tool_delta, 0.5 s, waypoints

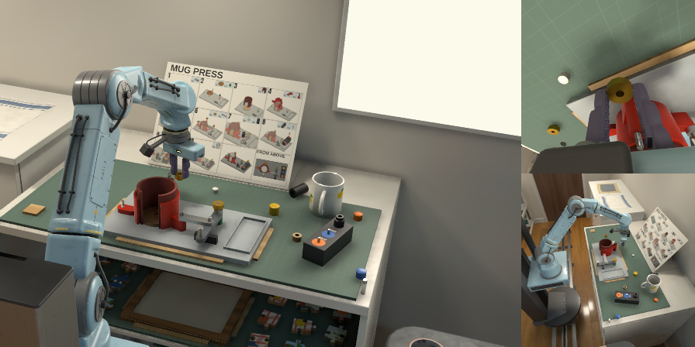R -175 812 1560, 0 100 0, 85 0 -52, 25. Base. Camera 1762, 2 46 89, 100 -5 0

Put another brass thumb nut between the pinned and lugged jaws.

R471507446501500450475
